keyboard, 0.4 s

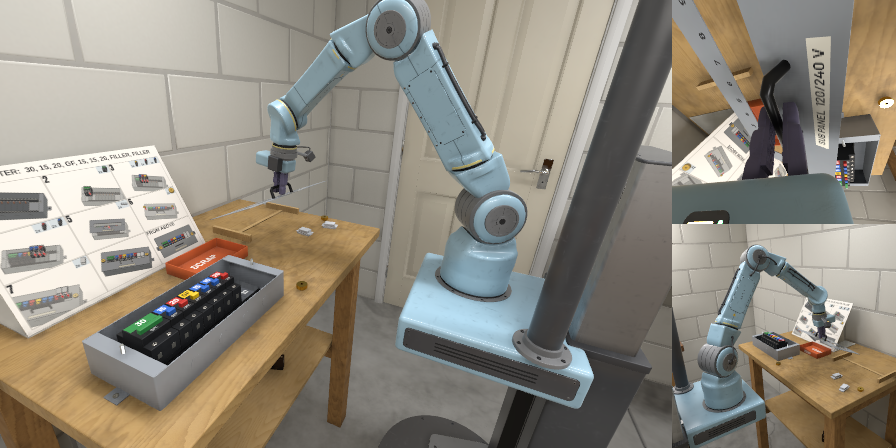R -135 251 859, -10 99 6, 86 12 -50, 8. Camera 1325, 2 37 93, 100 -6 0

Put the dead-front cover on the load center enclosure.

> d33 r9 s70 q1 x8
